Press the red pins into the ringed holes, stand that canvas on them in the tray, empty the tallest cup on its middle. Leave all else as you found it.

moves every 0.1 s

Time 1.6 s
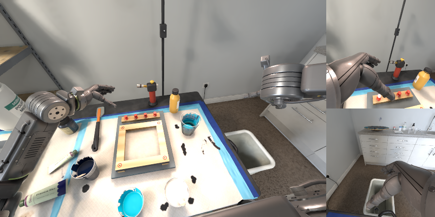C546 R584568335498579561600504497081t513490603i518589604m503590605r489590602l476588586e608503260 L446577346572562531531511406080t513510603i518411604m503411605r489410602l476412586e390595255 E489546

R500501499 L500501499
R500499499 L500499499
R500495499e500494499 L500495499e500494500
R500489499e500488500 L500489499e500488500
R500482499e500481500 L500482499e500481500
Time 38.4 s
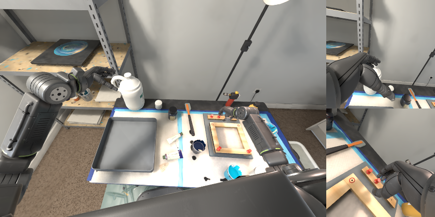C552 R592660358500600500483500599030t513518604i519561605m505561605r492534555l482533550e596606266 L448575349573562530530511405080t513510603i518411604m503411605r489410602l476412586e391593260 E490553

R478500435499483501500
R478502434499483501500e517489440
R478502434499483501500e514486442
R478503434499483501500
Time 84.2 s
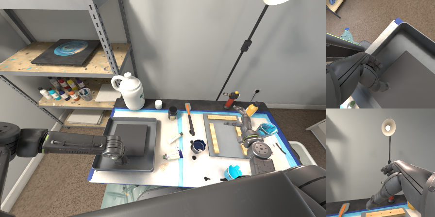C552 R586628341459550576552444565081t512489603i518589604m503589606r489590603l476588586e574615223 L444659304503578563510437577050t512492605i518429606m503429606r489429602l477428592e392569281 E490553

R541514488498518516500 L498443495505498500500t500518500i500483500m500483500r500483500l500487496
R540514488497519515500 L488443500506494500500t500516499i500486499m500484500r501485500l500488495
R539514488497519515500 L476448509505489500500i500491498r501490500
R538514488497519514500 L462460519504484500500
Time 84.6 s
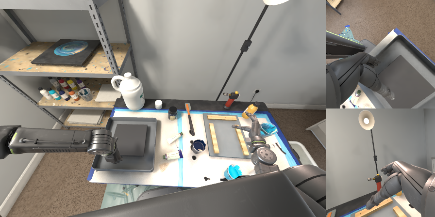C552 R600631337467545583573457553081t512489603i518589604m503589606r489590603l476588586e578612219 L439640304499574567505433574080t512509604i518413605m503411606r490411602l477414587e384559275 E490553

R537514489497520513500 L453473528502480501500r500498500l499497499
R537514489496520512500 L447482533501477501500
R536515490496521512500 L445486535501476501500
R535515490496521512500 L444487536501476500500
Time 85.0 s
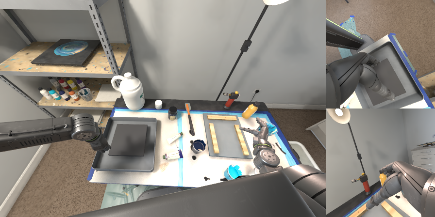C552 R612635333480545587589470535081t512489603i518589604m503589606r489590603l476588586e589605217 L421633314482573566486432572080t512510603i518414605m503410606r490410602l476413587e378553267 E490553

R534515490496521511500 L444488535500476500500
R533515491496521510500 L443488535500476500500e494490489
R533515491497522510500 L443488535500476501500e497491495
R532515492497522509500 L444488536500476501500e500493501
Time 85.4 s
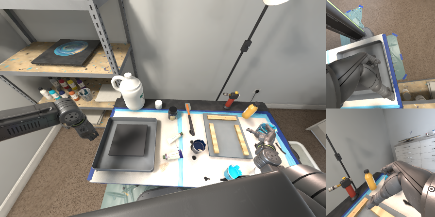C552 R624639330496546589598483513081t512489603i518589604m503589606r489590603l476588586e593603219 L402629325465574558467432566080t512510603i518414605m503410606r490410602l476414587e376550263 E490553

R531515492497522509500 L444488536500476501500e502495505
R530515493497523508500 L444488536500476501500
R530515493498523508500 L444488536501476501500
R529515493498523507500 L444488536501476501500
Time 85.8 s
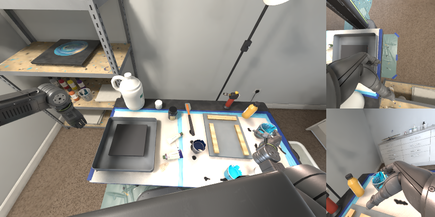C552 R634644327514549586599492488081t512489603i518589604m503589606r489590603l476588586e593605222 L382625336450573546450432554080t512510603i518414605m503410606r490410602l476414587e377548266 E490553

R528515493498523506500 L444488536501476501500
R526515494499523505500 L446488535500477501500
R525514495499522505500 L449489533500479501500
R520512496499518504500 L458491528500482501500
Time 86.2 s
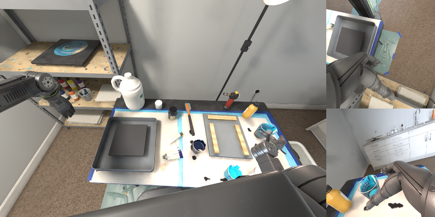C552 R643648324532551580593498464081t512489603i518589604m503589606r489590603l476588586e590609228 L364621347440574531438432540080t512510603i518414605m503410606r490410602l476414587e383550275 E490553

R515510497499514503500 L469494521500487501500
L482497513500492501500
R505504500500504501500
hold
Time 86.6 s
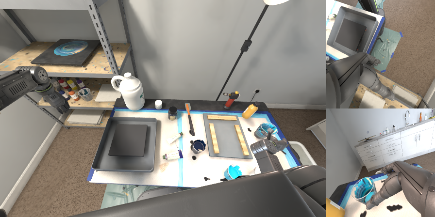C552 R646650323538552576589500455081t512489603i518589604m503589606r489590603l476588586e588611232 L357619350437574526435432534080t512510603i518414605m503410606r490410602l476414587e389553282 E490553

hold
R501502501
hold
R501507502
R503516504
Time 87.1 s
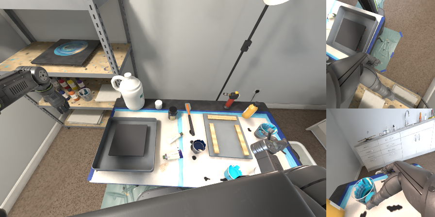C552 R646650323539552576589500455081t512489603i518589604m503589606r489590603l476588586e588611232 L357619350437573526435432534080t512510603i518414605m503410606r490410602l476414587e389553282 E490553

R504528507
R506539509
R507543512
R509539515
